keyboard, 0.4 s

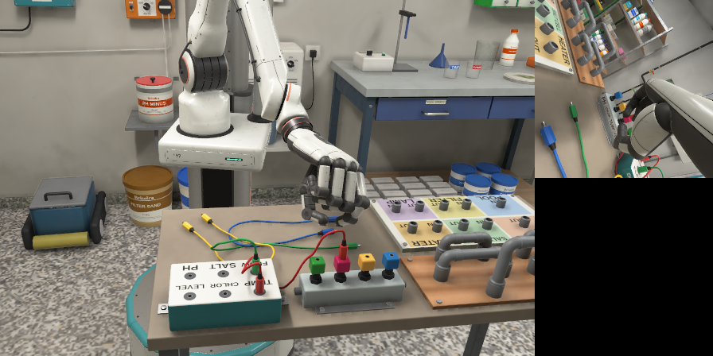R 133 458 742, -6 84 -54, 72 -34 -60, 6, tips 25 47 155, 25 87 156, 9 61 105, -14 57 94, -30 55 84. Base. Camera 547, 1 43 90, 100 -3 0

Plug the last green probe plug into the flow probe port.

> a2 f10 w16 i11 e8 l8 x1
